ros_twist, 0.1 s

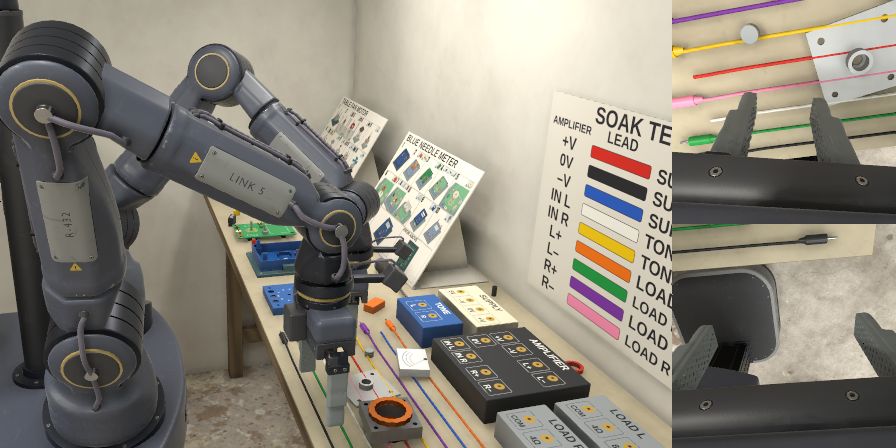R 321 -300 168, 0 0 -100, 0 -100 0, 110. L 463 0 77, 0 0 -100, -25 -97 0, 42. Base. Camera 101 -1003 646, 30 89 -34, 95 -30 3

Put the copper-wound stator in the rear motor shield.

right_twist: {linear: {x: 0.000, y: 0.000, z: 0.000}, angular: {x: 0.00, y: 0.00, z: 0.00}}
right_gripper: {position: 0.110}
left_twist: {linear: {x: -0.003, y: -0.216, z: 0.002}, angular: {x: 0.00, y: 0.00, z: 0.15}}
left_gripper: {position: 0.082}
cmd_vel: {linear: {x: 0.000, y: 0.000}, angular: {z: 0.00}}
